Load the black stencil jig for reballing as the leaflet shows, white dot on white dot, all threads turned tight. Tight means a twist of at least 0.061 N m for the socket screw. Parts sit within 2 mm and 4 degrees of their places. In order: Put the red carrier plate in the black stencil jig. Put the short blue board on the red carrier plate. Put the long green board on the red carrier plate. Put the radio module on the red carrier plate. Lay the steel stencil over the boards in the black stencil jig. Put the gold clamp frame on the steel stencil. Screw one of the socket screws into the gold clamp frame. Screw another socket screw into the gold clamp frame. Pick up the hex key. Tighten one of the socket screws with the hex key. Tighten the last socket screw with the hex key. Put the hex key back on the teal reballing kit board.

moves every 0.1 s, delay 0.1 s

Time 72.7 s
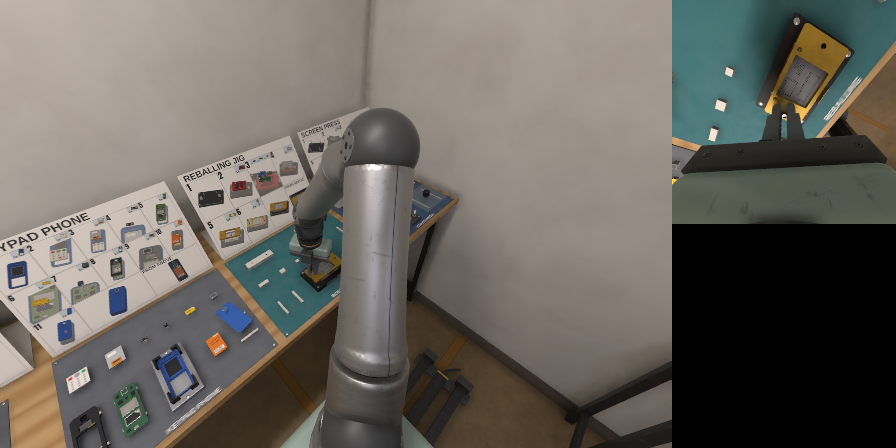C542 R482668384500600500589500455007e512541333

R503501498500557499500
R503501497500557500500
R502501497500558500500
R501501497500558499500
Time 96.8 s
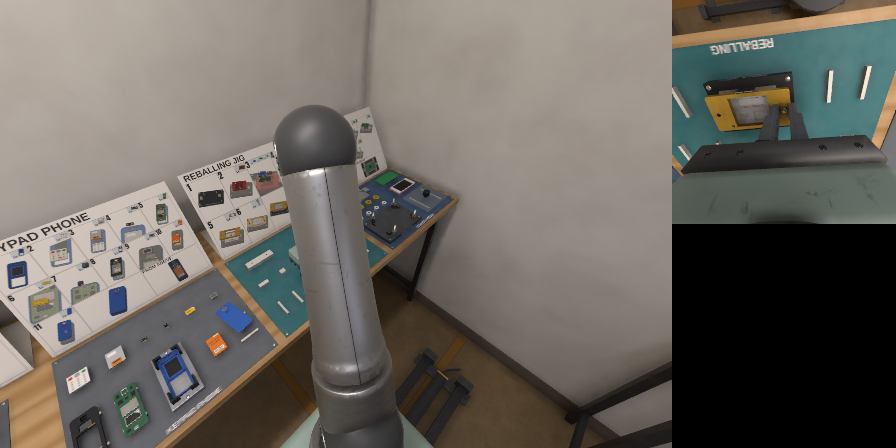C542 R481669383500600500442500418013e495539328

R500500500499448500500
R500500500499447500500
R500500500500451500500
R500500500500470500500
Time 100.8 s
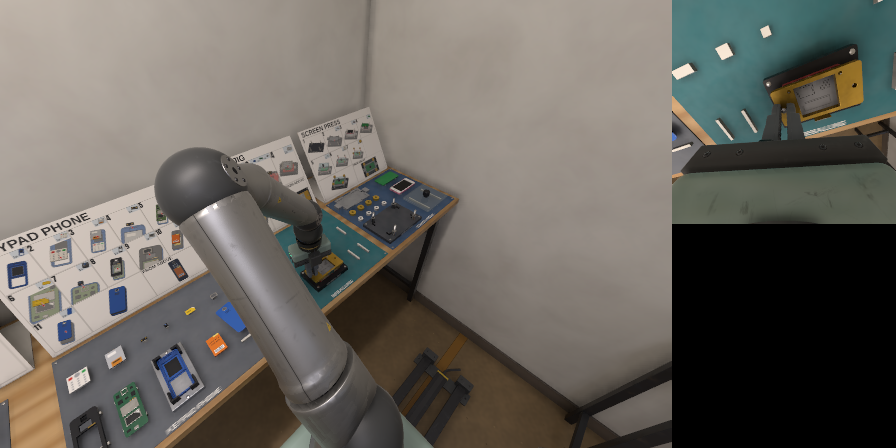C542 R481669383500600500588500547015e460548320

R500500500
hold
R500498500
R500490500
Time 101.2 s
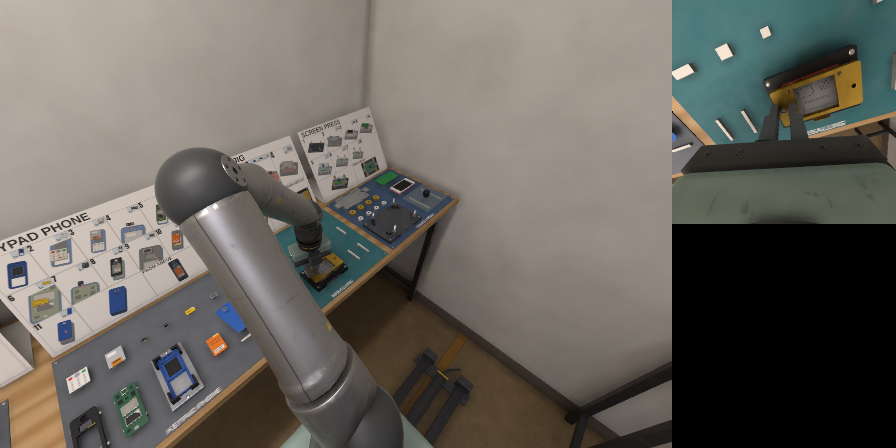C542 R481668383500600500588500547013e460548320

R500480499
R500477499
R500479500
R500488501
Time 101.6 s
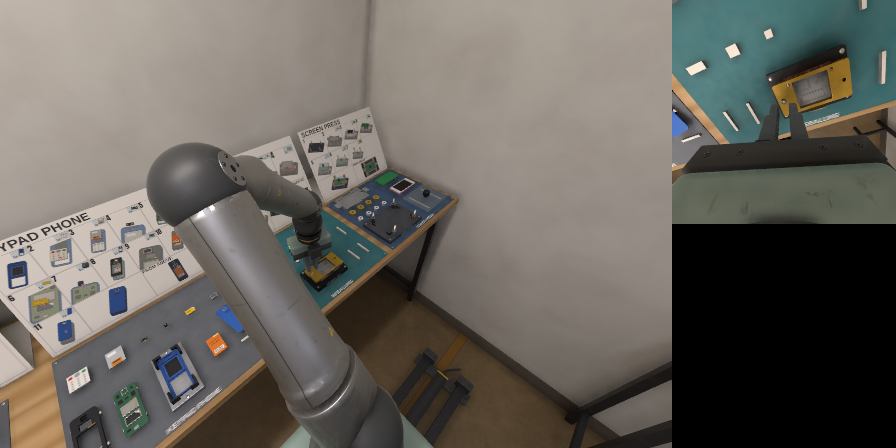C542 R481659382500600500588500547013e462544315

R500496500
hold
R500500500
hold
B500496500
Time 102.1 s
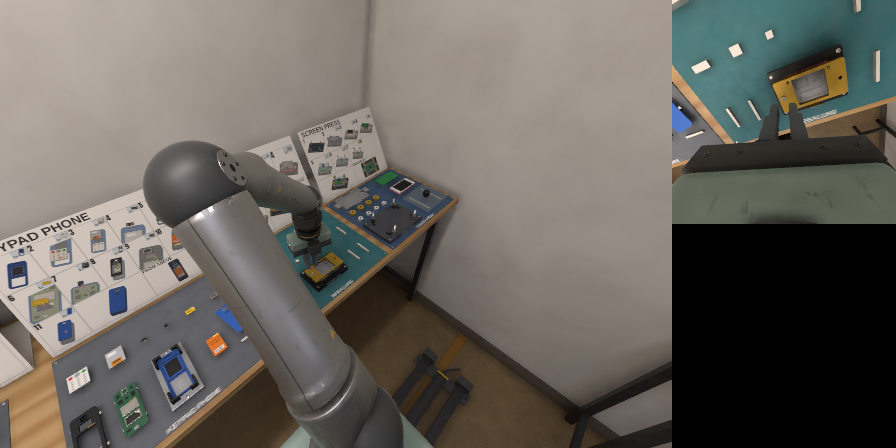C542 R481658383500600500588500547013e462543314

B500489500
B501479500
B501471500
B500463501
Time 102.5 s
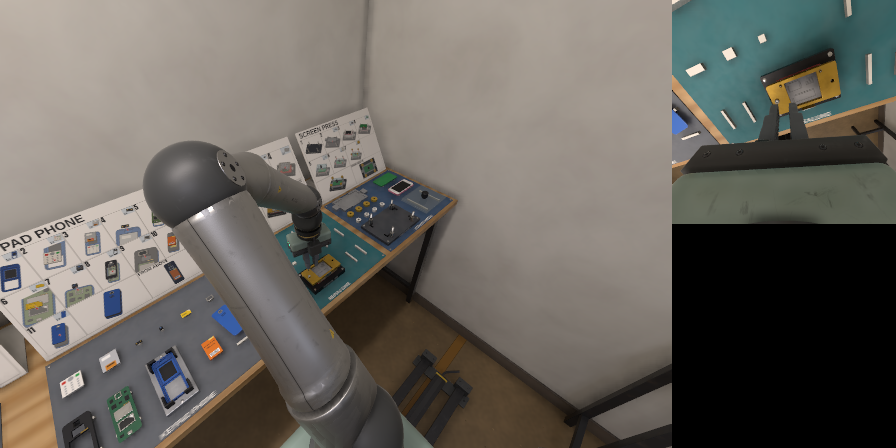C542 R481658383500600500588500547013e464543316

B500456501
B500450501
B500445500
B500440500
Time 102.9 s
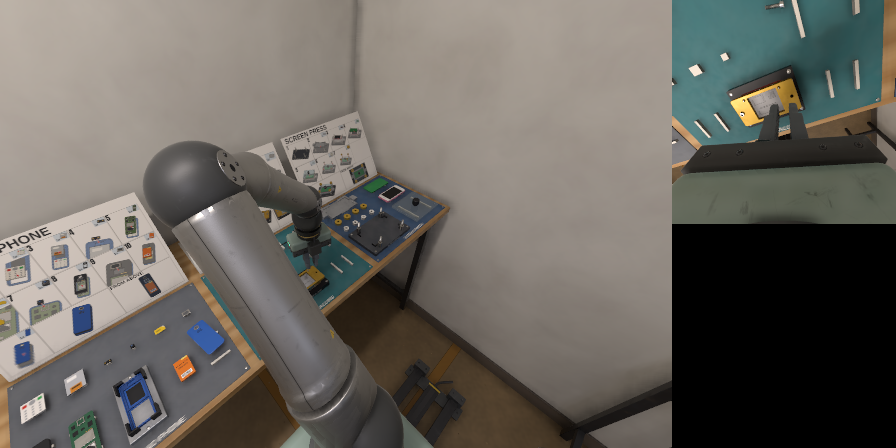C542 R481658383500600500588500547013e464543317

B500436501
B500434501
B500432501
B500432501
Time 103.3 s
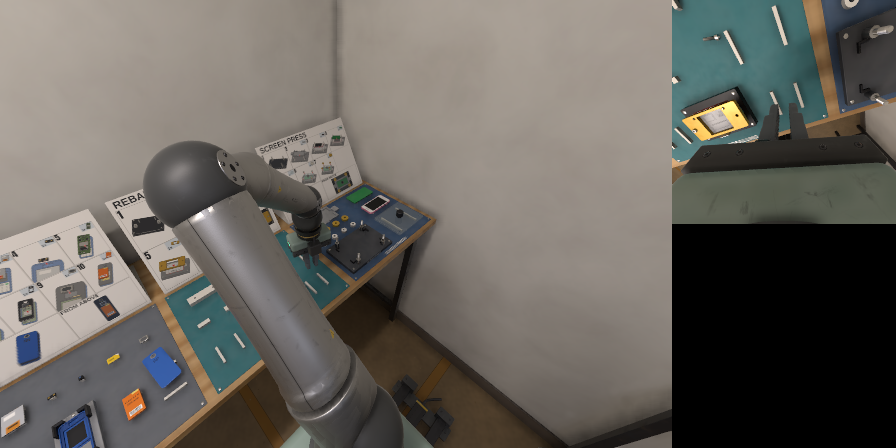C542 R481658383500600500588500547013e465544317

B500432501
B500434501
B500436501
B500440500
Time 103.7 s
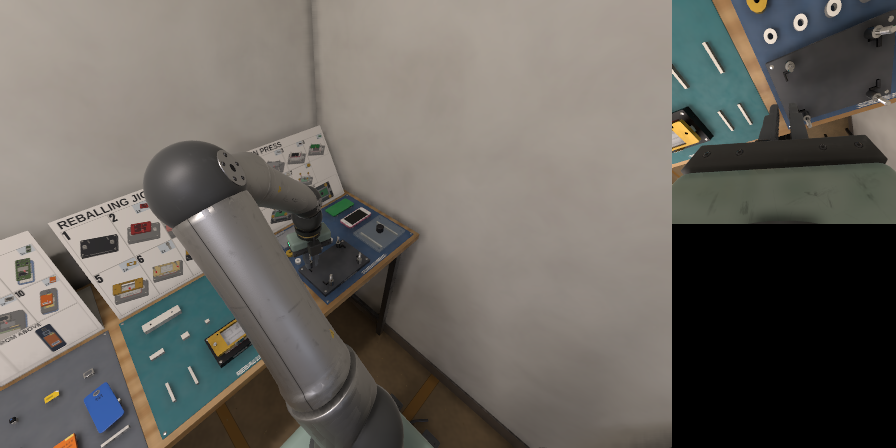C542 R481658383500600500588500547013e464544317

B499444500
B499450501
B500456501
B500463500
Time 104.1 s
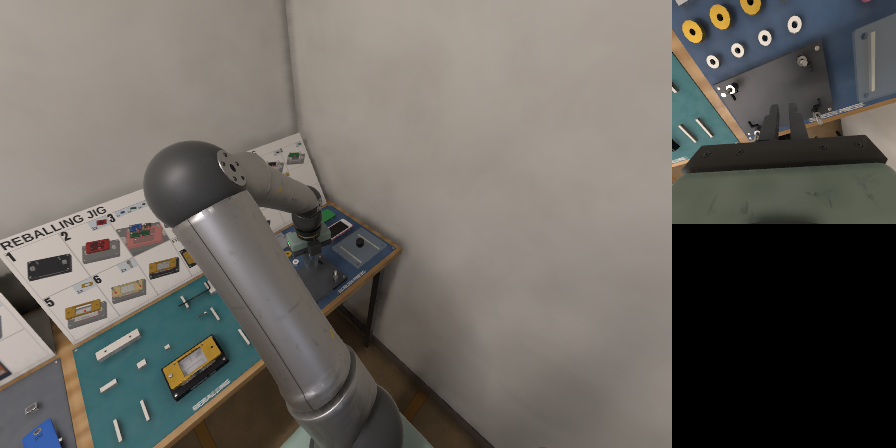C542 R481658383500600500588500547013e463543316

B500471500
B500479500
B500486500
hold
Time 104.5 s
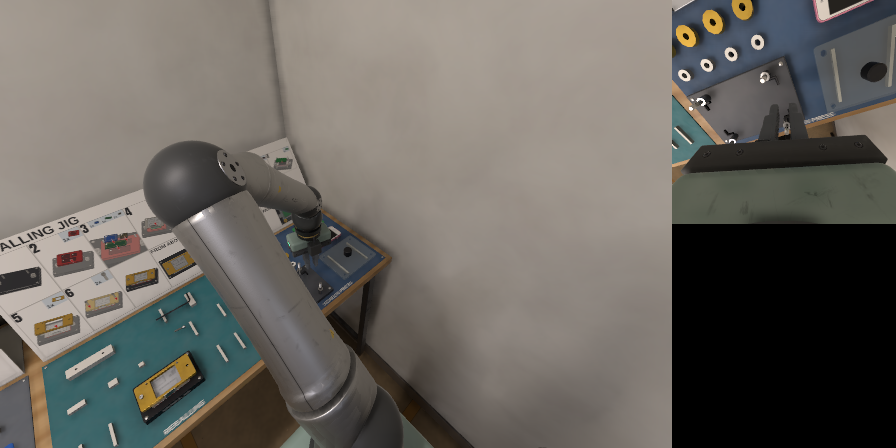C542 R481658382500600500588500547013e462544314

hold
hold
R489497495502495501505 B500499500
R476493489504490503500
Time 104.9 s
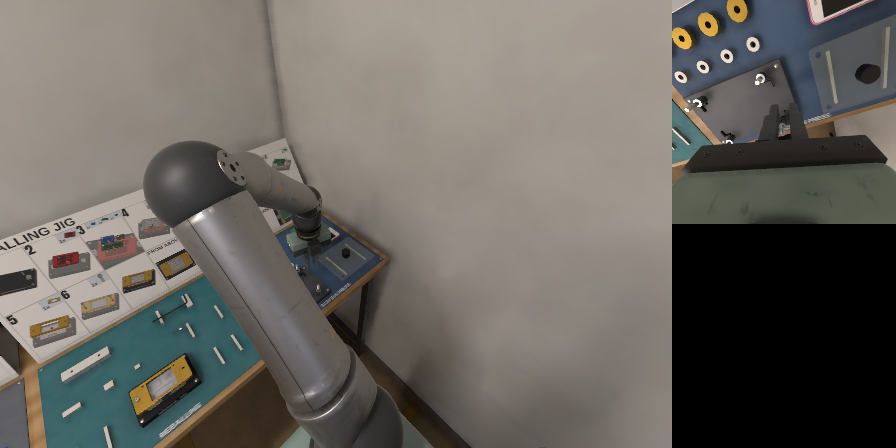C542 R481658382500600500588500548013e462542312

R463491482506484505500
R453493478508479506500
R448495476509475508500
R447496476509472511500
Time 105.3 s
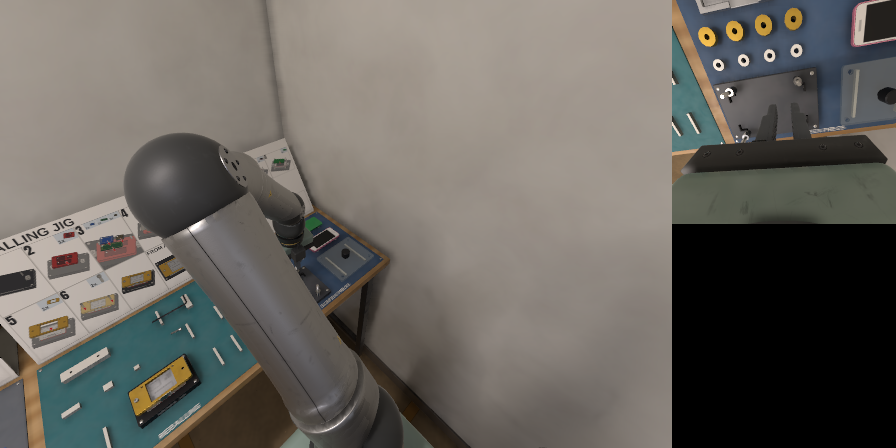C542 R463655374490599510571500570018e469534301

R446498475509470513500
R445499474508468514500
R445499474505467515500
R446500475503467517500
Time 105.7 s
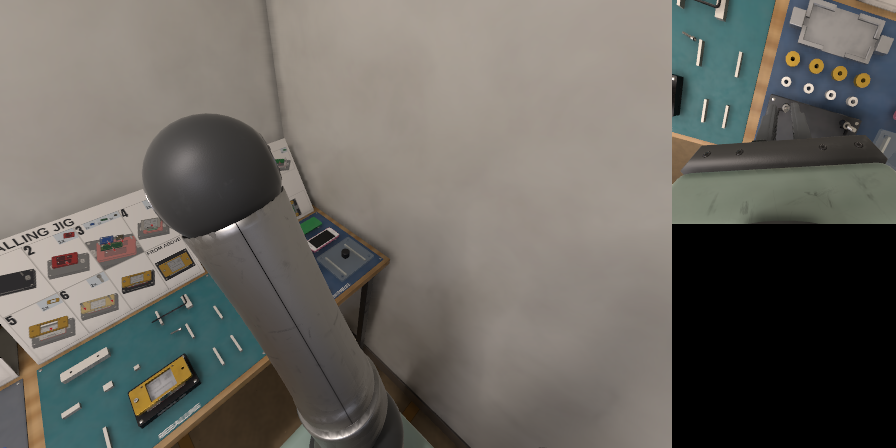C542 R438654362466593511531500595018e477531301

R446502476501468517500
R446504477500469516500
R449509477498472515500e475519524
R453514479497475514500
